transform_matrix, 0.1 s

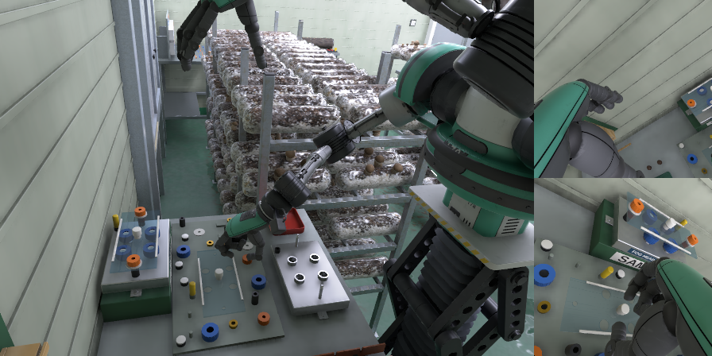R 488 -106 143, -1 1 -100, 94 -34 -1, 16, tips 17 25 106, 17 69 108, 6 44 75, -10 40 66, -21 39 60. L 533 -51 604, 0 0 -100, -100 0 0, 96, tips 15 12 123, 21 -106 124, 4 -106 125, -13 -107 122, -28 -104 102. Base. Camera 604 525 720, -22 -85 -48, -97 22 6
right matrix: 0.341 0.940 -0.006 0.488 0.940 -0.341 0.008 -0.106 0.006 -0.009 -1.000 0.143; gripper: 0.016; thumb: 0.017 0.025 0.106; index: 0.017 0.069 0.108; middle: 0.006 0.044 0.075; ring: -0.010 0.040 0.066; little: -0.021 0.039 0.060
left matrix: 0.000 -1.000 -0.003 0.533 -1.000 0.000 0.002 -0.051 -0.002 0.003 -1.000 0.604; gripper: 0.096; thumb: 0.015 0.012 0.123; index: 0.021 -0.106 0.124; middle: 0.004 -0.106 0.125; ring: -0.013 -0.107 0.122; little: -0.028 -0.104 0.102
base: 0.000 0.000 0.000

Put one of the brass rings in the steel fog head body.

right matrix: 0.374 0.927 -0.001 0.500 0.927 -0.374 0.012 -0.073 0.011 -0.005 -1.000 0.099; thumb: 0.017 0.025 0.107; middle: 0.006 0.043 0.074; little: -0.022 0.039 0.060
left matrix: 0.000 -1.000 -0.003 0.533 -1.000 0.000 0.002 -0.051 -0.002 0.003 -1.000 0.605
